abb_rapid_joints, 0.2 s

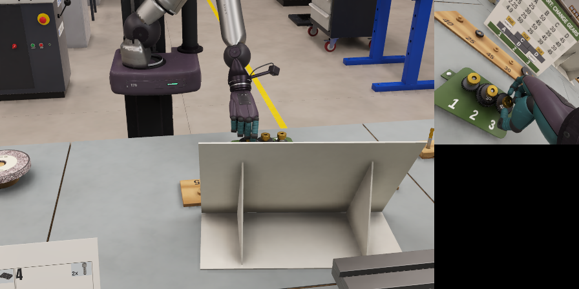R joints -86 43 -44 119 -17 3 71, 402 294 45, 0 0 -100, 100 6 0, 20, tips 16 23 107, 17 71 108, 6 44 74, -10 40 66, -21 39 59. Torso joints 715. Base. Camera 1657 86 699, -88 8 -47, 9 100 0
MoveAbsJ [-86.3,42.7,-43.9,119.3,-17.4,3.0,71.0], vmax, fine, tool0;
g_MoveTo 19.7;
Set_thumb [16.4,22.6,106.7];
Set_index [16.9,71.0,107.9];
Set_middle [6.2,43.6,74.1];
Set_ring [-10.1,40.3,65.8];
Set_little [-21.2,39.4,59.3];
Set_torso [715.3];
Set_base [0.0,0.0,0.0];

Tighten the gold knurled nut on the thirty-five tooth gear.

MoveAbsJ [-85.8,40.2,-43.7,119.4,-18.7,3.8,69.3], vmax, fine, tool0;
Set_thumb [16.0,22.0,106.4];
Set_index [17.6,71.5,107.8];
Set_middle [6.3,43.2,74.1];
Set_ring [-10.1,39.8,66.3];
Set_little [-20.9,39.5,59.5];
